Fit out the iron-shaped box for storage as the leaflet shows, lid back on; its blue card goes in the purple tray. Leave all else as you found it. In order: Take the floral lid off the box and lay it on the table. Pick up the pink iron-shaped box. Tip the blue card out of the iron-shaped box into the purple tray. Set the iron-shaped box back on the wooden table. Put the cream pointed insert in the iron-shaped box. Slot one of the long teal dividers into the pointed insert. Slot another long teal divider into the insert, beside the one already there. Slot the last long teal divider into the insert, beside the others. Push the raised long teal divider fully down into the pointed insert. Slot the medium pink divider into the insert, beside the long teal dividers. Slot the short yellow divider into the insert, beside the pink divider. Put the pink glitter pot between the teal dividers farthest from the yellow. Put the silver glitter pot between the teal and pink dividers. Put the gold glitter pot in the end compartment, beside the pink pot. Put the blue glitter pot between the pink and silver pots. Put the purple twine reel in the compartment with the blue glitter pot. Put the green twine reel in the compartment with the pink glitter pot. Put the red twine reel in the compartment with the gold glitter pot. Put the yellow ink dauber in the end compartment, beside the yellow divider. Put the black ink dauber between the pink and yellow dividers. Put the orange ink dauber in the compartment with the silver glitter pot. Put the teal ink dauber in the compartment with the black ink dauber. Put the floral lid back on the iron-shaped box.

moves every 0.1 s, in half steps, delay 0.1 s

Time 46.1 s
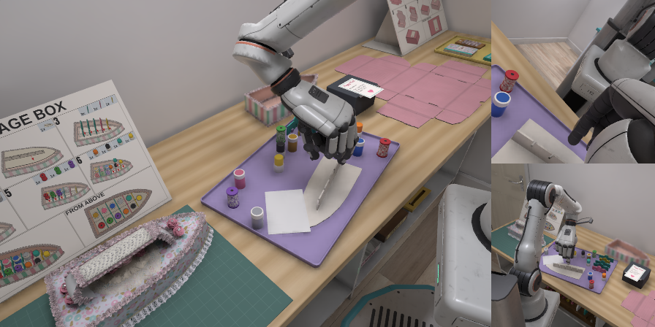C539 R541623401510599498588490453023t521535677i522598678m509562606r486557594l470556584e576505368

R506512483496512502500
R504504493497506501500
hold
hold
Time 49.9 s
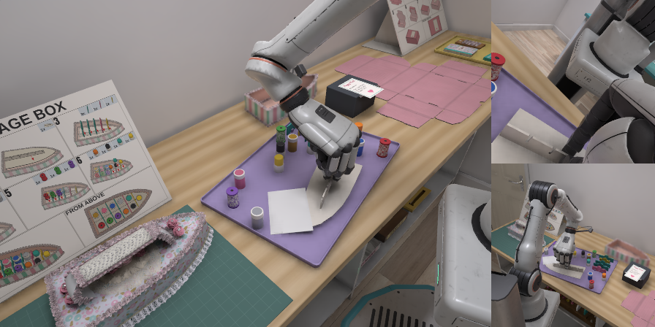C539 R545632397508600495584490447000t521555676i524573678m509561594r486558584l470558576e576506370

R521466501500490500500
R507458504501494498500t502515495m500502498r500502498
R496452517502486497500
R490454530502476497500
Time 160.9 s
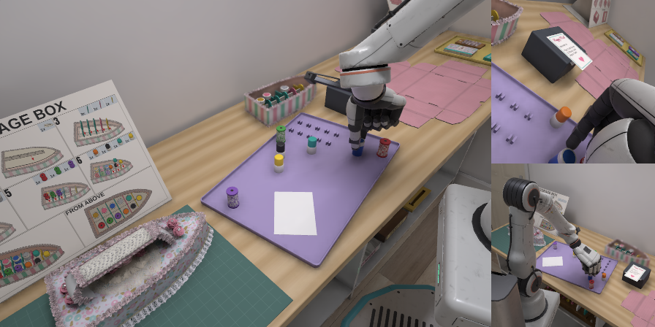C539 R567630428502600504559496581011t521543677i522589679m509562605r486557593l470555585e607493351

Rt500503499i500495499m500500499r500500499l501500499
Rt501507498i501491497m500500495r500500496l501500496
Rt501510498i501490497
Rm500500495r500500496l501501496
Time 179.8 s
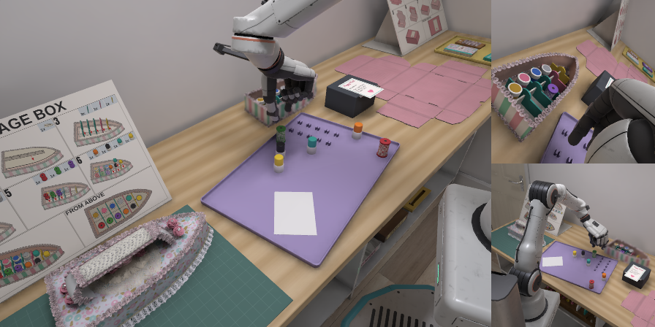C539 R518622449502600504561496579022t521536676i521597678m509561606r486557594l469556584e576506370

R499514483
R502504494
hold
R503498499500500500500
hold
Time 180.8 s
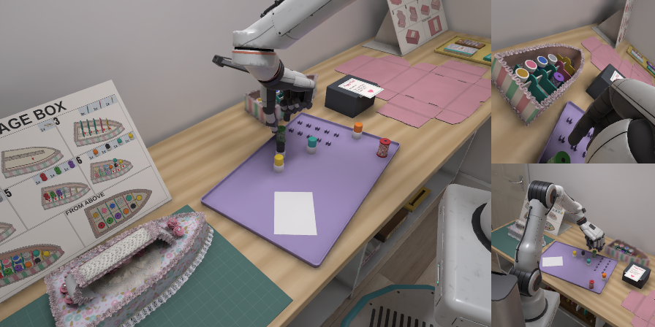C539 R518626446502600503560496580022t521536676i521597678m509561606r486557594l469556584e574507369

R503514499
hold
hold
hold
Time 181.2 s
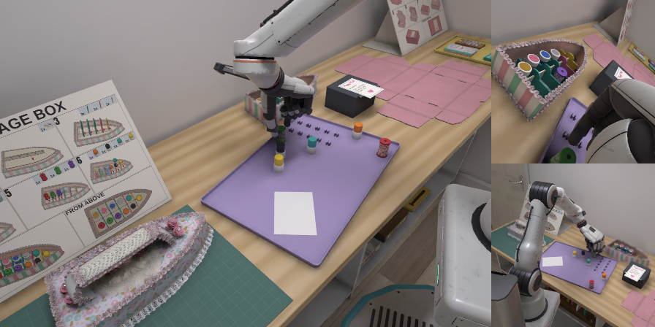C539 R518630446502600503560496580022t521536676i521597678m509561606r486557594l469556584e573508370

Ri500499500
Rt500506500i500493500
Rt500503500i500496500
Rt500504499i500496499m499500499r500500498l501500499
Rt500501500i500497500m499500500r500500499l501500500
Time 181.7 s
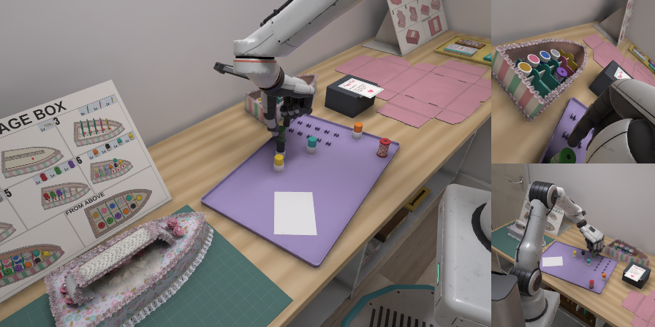C539 R518630446502600503560496580016t521540676i521593678m509561606r486557594l469556584e573508370

Rt500502500i500496500r500499500
Rt500501501r500500501
Rt500503501i500496500
Rt500503500
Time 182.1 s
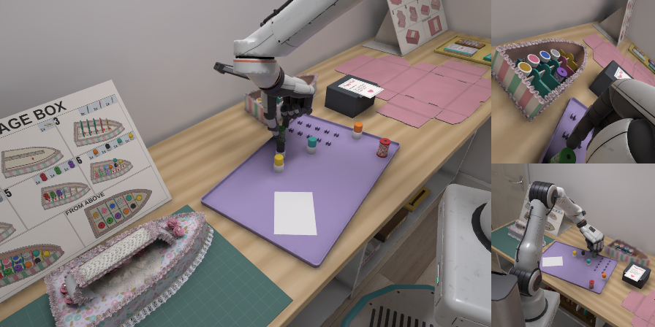C539 R518630446502600503560496580012t522542676i522589678m509561605r486557594l470556584e573508370

Rt500501500i499500500
Rt500503499i500497499m500501499r500500499
Rt500507498i501493498m500500496r500500496l500500497
Rt500509497i501490497m500500495l501500496
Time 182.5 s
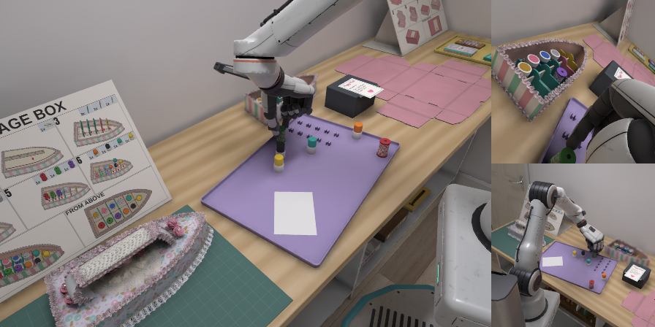C539 R518630446502600503560496580010t522543677i522588678m509562605r486557594l470556584e573508370

R503486499m500500495r500500496
R502468501t500509498i501491498m500500495r500500496l501501496
R502448511500498500500t501509498m500500496r500500496
R503440525m500500496r500501496l501501497
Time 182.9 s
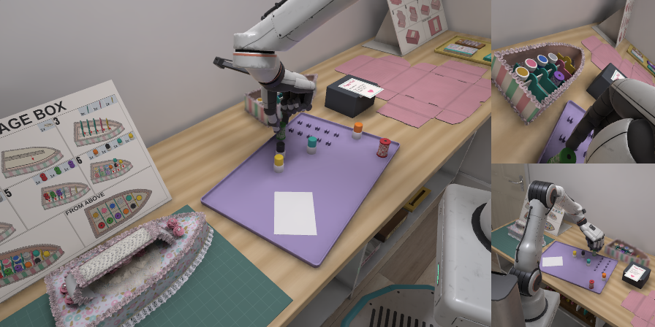C539 R518625446502600503559496580009t521544676i522587678m509562599r486557588l470556579e575507369

R502444549500496500500m500500496r500501496l500501497
R501454572500492500500
R502462585500492500500m500500496r500501496l500501497
R503466588500492500500m500500496l500501497
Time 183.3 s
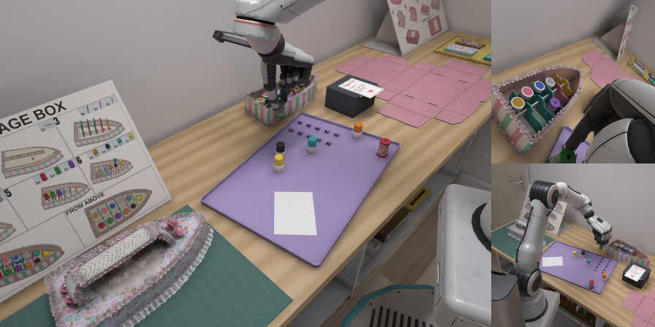C539 R518614459502600503556496583009t522544676i522587678m509562594r486557584l470558576e578506371

R502468589502490501500
R501472587502492501500m500501497r499502498l500501498
R502490578503492502500
R502516559503494502500
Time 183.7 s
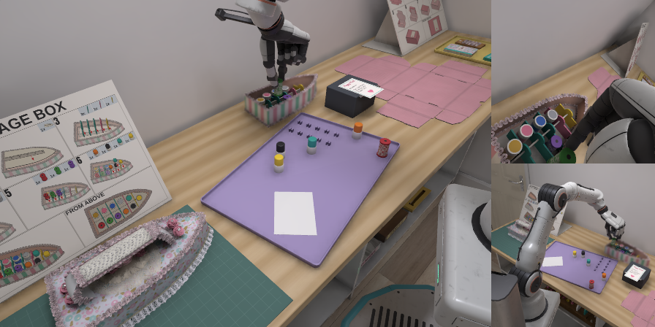C539 R518608478502600502551497586010t522544676i522587678m509563590r486559581l469559573e577510379

R502532537m500501499r500502499
R500534514
R500522500
hold
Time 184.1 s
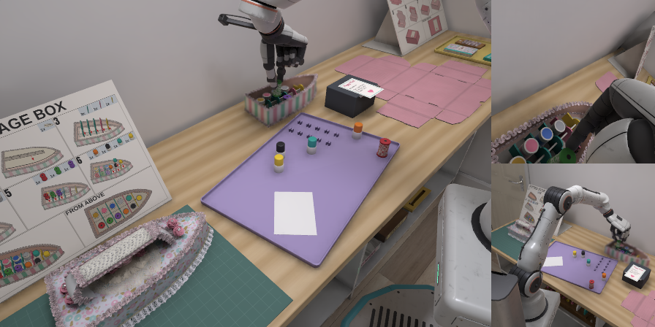C539 R518615485502600502549497587010t522544676i522587678m509564589r486561580l469559572e575514384

hold
hold
R501502498501498498500
R501508498
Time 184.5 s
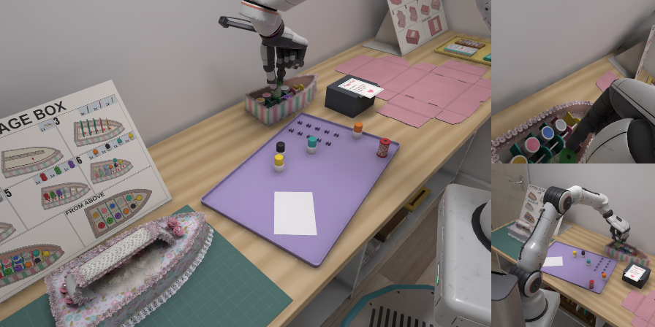C539 R518615485502600503549496587010t522544676i522587678m509564589r486561580l469559572e575514384

R502520497
R502530497
R501536498
R500538500
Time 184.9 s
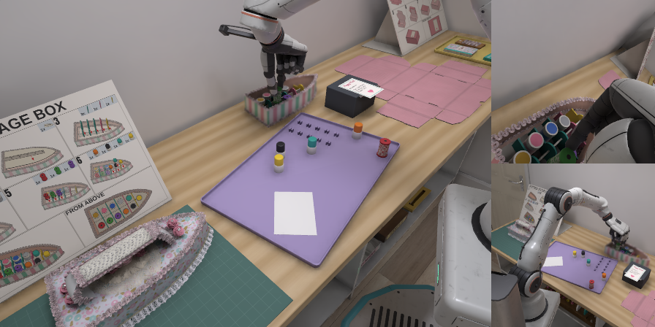C539 R518621485502600504548496588010t522544676i522587678m509564589r486561580l469559572e574515385

R503534499
R504524498
R501510498
R501502498
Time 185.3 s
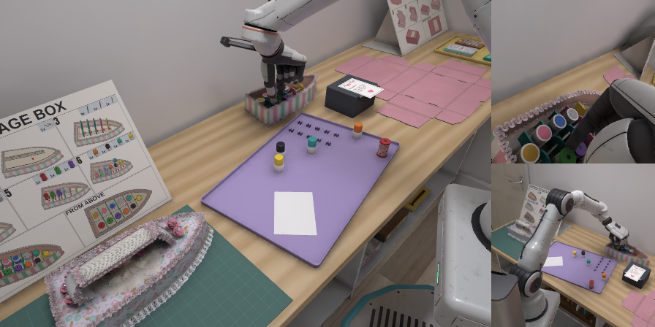C539 R518627485502600503548496588010t522544676i522587678m509564589r486561580l469559572e572517387

hold
hold
Rt501508498i501492497
Rt500504499i500497499
Rt500499500i500501500
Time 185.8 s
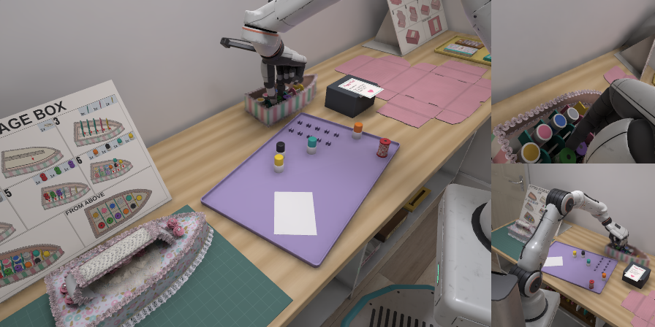C539 R518627485502600504548496588011t522543676i522587678m509564589r486561580l469559572e572517387

hold
Rt500498500i500502500
Rt500498500i499502500
Rt500496500i499504500
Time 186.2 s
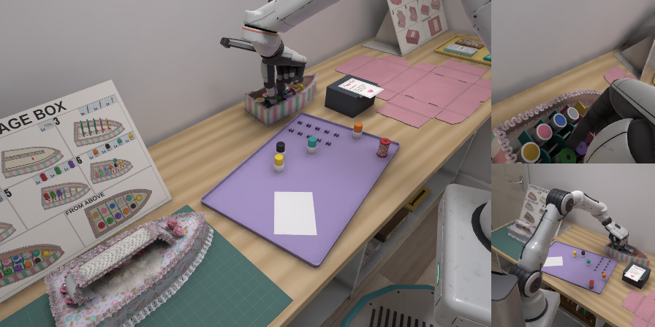C539 R518627485502600504548496588014t521541676i522588678m509564589r486561580l469559572e572517387

Rt500495500i499508500m500498507r500497504l501498505
Rt500497500i500507500m500499506r500497509l500498505
Rt500498500m500498511r500498506l501497509
Rm500500506r500499503
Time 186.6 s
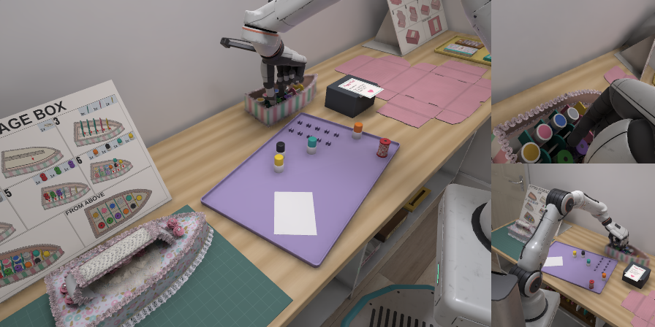C539 R518627485502600504548496588021t521537676i521596678m509563594r486558586l469557577e572517387

R501484498m499501506r500500503l500500504
R501464498m500500503l500500503
R506438494m500500503r500500503
R512420489500502500500m500500503r500500503l501500502
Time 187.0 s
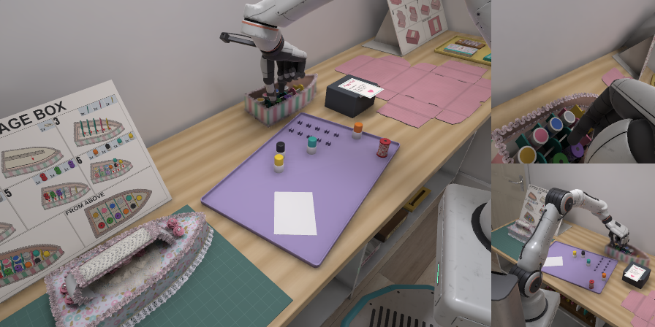C539 R518623485502600504548496588022t521536676i522597678m509562602r486558589l469556583e573516386

R535432468500508500500m500500503r500500503l501500501
R561462442500514500500r500500503
R577492429498516499500m500500502r500499502
R582508425498516499500
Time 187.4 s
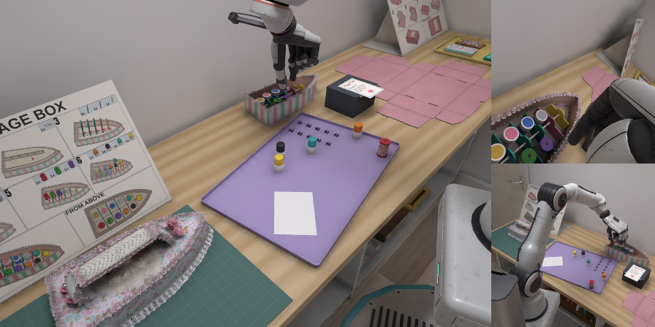C539 R528611476502600504554495584022t521536676i522597678m509562605r486558593l470556584e580508378

R582518425498518499500
R581520424498518499500
R580520425497518498500
R583522423497518498500
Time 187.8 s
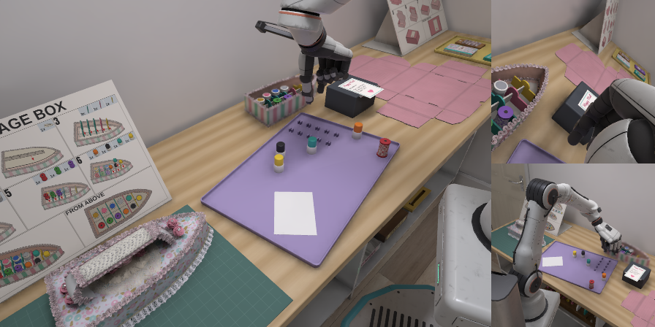C539 R545614460502600504564496576022t521536676i522597678m509562605r486557594l470556584e590500368

R582522425497518498500
R582520425497518498500
R583520423497518498500
R580520425498518499500
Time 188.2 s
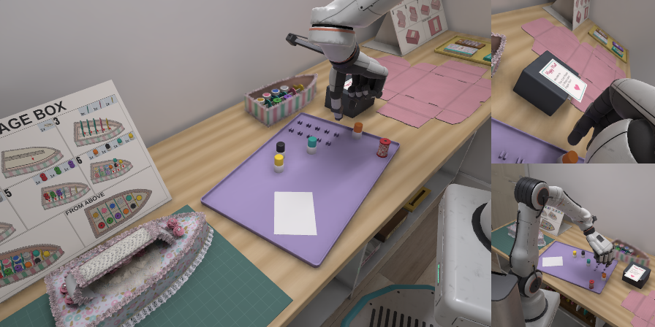C539 R563619444502600503574496567022t521536676i522597678m509562605r486557594l470556584e599495359

R577522429498518499500
R571520434497516498500
R557514449498512496500
R542512461499510497500
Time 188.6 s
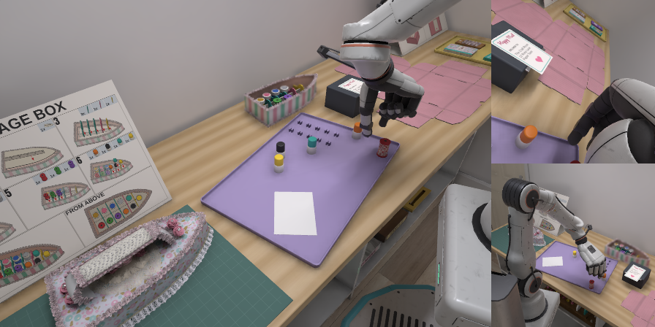C539 R579623429502600503581497558022t521536676i522597678m509562605r486557594l470556584e609492351

R523506479498506499500
R510502492
hold
hold
